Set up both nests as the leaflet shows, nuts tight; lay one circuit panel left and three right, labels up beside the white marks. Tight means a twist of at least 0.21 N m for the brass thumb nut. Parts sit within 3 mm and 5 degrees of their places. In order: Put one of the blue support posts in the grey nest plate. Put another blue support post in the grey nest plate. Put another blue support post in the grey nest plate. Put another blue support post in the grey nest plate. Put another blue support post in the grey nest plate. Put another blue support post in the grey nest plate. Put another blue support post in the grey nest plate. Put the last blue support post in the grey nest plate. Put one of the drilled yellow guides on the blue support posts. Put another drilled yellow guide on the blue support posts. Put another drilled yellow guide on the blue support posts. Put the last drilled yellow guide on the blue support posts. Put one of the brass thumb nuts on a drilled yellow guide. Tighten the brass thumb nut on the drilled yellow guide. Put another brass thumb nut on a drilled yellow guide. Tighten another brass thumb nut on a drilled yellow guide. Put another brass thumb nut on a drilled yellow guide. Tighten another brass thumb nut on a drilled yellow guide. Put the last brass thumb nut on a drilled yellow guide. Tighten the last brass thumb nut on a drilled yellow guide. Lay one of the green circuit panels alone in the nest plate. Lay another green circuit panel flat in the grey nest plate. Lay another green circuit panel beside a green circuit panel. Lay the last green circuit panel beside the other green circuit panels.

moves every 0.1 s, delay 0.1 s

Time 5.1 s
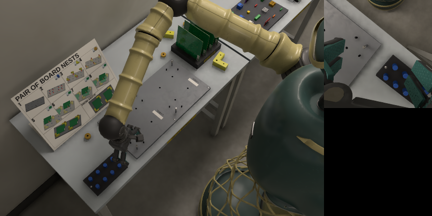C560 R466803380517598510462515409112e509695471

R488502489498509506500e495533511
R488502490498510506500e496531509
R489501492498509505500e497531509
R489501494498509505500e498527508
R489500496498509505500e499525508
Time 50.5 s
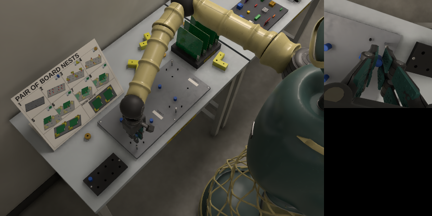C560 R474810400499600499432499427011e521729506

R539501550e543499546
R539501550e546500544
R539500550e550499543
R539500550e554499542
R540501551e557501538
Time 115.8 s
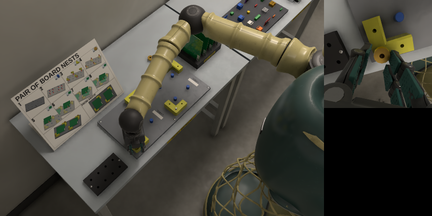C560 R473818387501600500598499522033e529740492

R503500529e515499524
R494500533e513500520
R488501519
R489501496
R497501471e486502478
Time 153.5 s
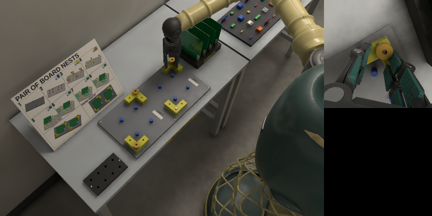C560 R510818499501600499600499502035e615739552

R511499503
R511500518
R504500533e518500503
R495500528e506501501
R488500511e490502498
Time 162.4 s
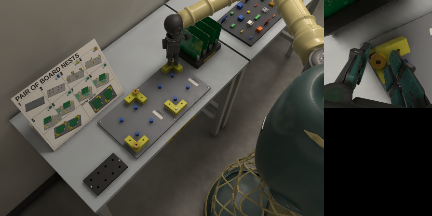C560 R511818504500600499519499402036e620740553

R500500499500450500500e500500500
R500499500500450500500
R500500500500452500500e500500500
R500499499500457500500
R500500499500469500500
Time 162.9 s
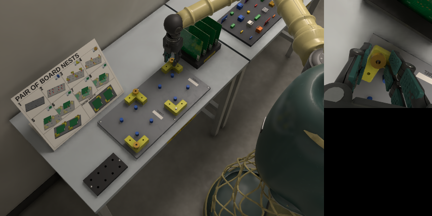C560 R511818504500600499590499455036e619739553

R500500499500485500500
hold
hold
R500499500500500500479
hold
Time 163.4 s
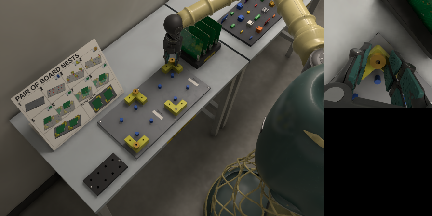C560 R511819504501600499597499475036e619738553

hold
hold
R500500499500503500500
R500499499500518500500e501503500
R500499499500533500500
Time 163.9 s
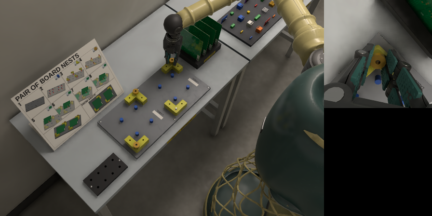C560 R511818504501600499595499470025e619738553

R500499499500540500500
R500499499500542500500e501503500
R500499499500543500500
R500500500500489500500
hold
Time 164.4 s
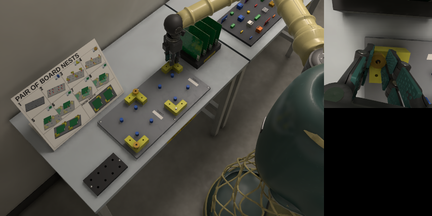C560 R511818504500600499556499417024e619739553

hold
hold
hold
R500500500500519500500
R500500500500535500500e501502500
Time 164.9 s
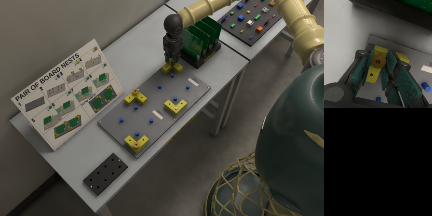C560 R511818504500600499573499432024e619738553

R500500500500527500500
R500500500500510500500
hold
hold
R500500500500514500500
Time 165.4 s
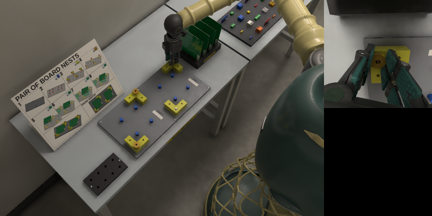C560 R511818504500600499548499413023e619739553

R500500500500525500500e501502500
R500500500500519500500
R500500500500508500500
hold
hold
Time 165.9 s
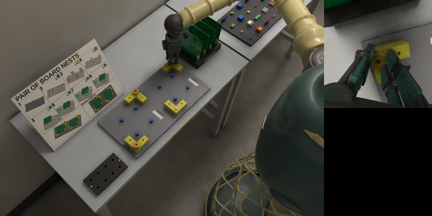C560 R511818504500600499526499404023e620739553

R500500500500501500523
hold
hold
hold
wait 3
R500499499
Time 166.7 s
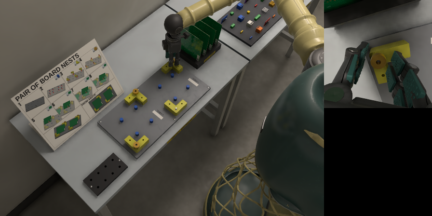C560 R511819504500600499526499403047e620739553

R500495499
R500487499
R498481504500502500500
R494479512500504500500
R488483526500507500500e500496500
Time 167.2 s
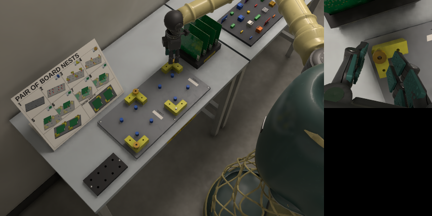C560 R511813506500600499524499403046e620737553

R482493540500512500500e496501499
R478500550500515500500e495502499
R477502554501516500500e490502498
R482502555501517500500e494501499
R490501557501519500500e500500500
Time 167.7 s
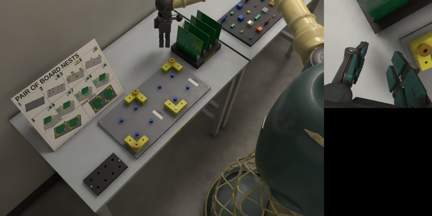C560 R500810530500600499499499400046e618736553

R503501557501520500500e510499502
R517501556501520500500e520499503
R531502550501519500500e531502504
R540500544501518500500e539498505
R545503537501518500500e542498504
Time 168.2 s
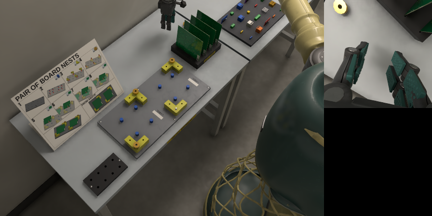C560 R508811559500600499464499407046e625737554

R547503535501519500500e544501502
R542504530501516500500e537499501
R534509523500510500500e527499500
R520513514500504500500e517505499
R508514506e505503500
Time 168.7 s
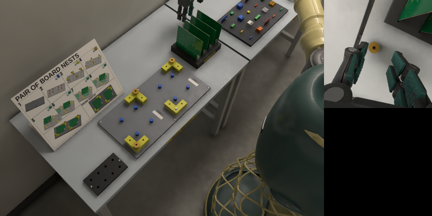C560 R530815575500600499441499419046e645736554

R501512500e498502500
hold
hold
hold
hold
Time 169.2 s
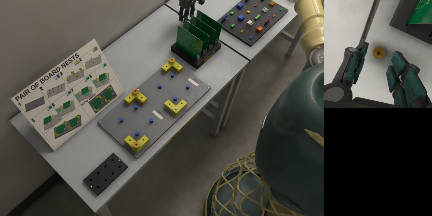C560 R531819576500600500441500419046e647737554

hold
R500505500500498500500
R500512500500495500500
R500519499500494500500
R500521499500496500500
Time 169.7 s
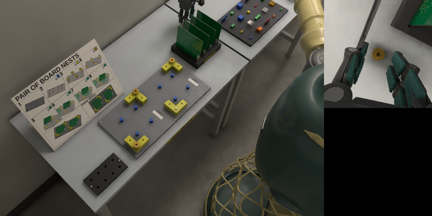C560 R531822576500600499445500417046e646738554

R500518499500498500500
R500513499500499500472
R500507499
hold
hold
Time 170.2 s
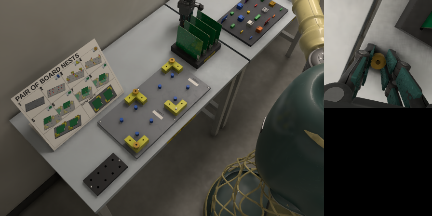C560 R531830576500600499447499415023e644740554

R500497499
R500490499
R500480499
R500464499e506494500
R499451498e507492500
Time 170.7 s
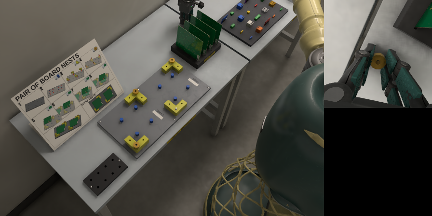C560 R531824576500600499447499415023e645738554

R495450494e503491500
R489458489500498500500
R482472485500488500500
R476482480500476500500
R467491471500465499500
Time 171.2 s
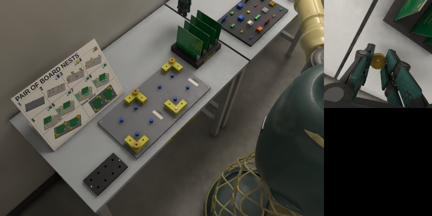C560 R525803571499600499458499409023e645734554

R460496462500459500500e462501500
R458500456501457500500e461502498
R462501453501457500500e463501497
R472500457500463501500e472500496
R483501462500468501500e482503497
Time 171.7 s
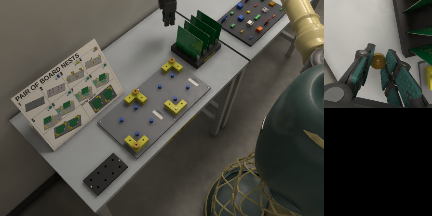C560 R505802550501600500533500405023e626734554

R491501465500467500500e487503498
R494501461500461500500e488502498
R497501454499454500500e490498499
R501501446499448500500e491499498
R506501441500446500500e492501498
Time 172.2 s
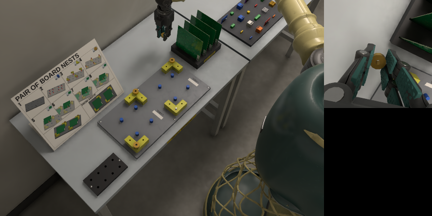C560 R501804528500600500588500452023e619734553

R510501439500445500500e490500498
R511502439500446500500e488501497
R511503439500445499500e485501497
R511503439499445499500e482500496
R511502438499445499500e479501495
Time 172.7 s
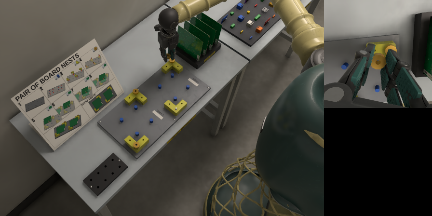C560 R506805496500600501586499551023e613734552

R511502438499445500500e477502494
R511502439500446500500e473503492
R511502440500445499500e468500490
R510502444500446499500e467500488
R508502455499452499500e473500490
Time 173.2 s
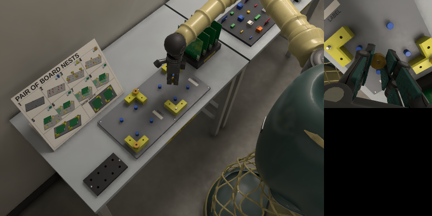C560 R512806463500600501501499600023e598735548

R506502466499460500500
R505502474499474500500
R503501480500487500500
R502504485500495500500
R501506490
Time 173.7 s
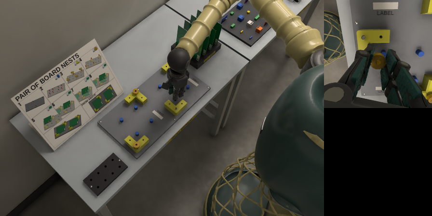C560 R515807447501600500450500587023e587734543

R501504495
hold
hold
hold
R500503495
R500506489
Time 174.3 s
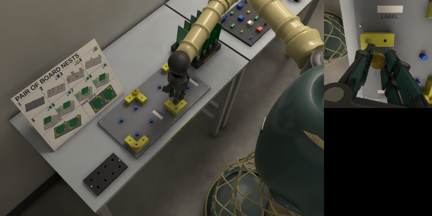C560 R515809446500600500450500586023e585734542

R500509483
R500511480
R500511484e488509494
R500509490
R500508496499500500500
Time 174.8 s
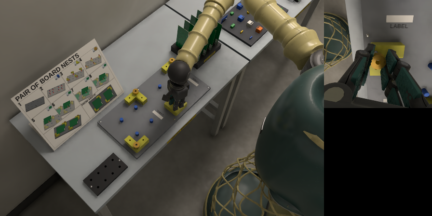C560 R515814438501600500450500586023e578737539

R500506499
R500505500
R500505499500503500500
R500503499500517500500e500504500
R500502499500532500500e500508499
